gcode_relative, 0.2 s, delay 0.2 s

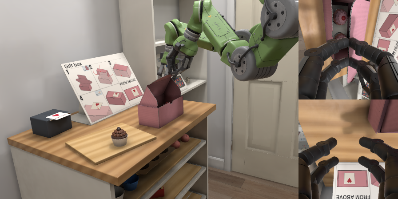R 592 -139 133, 19 1 -98, -4 100 0, 34, tips 18 -25 147, 18 25 147, -18 25 146, -18 -25 147. L 452 28 223, 51 1 -86, 86 1 51, 0, tips 19 6 146, 18 -5 146, -18 -3 145, -18 5 145. Base. Camera -92 948 414, 57 -77 -28, -81 -58 -6

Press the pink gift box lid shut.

T1 G91 G1 X1.1 Y51.8 Z-8.4 A3.3 B1.6 C2.3 S34.3
T2 G91 G1 X-0.3 Y0.4 Z0.1
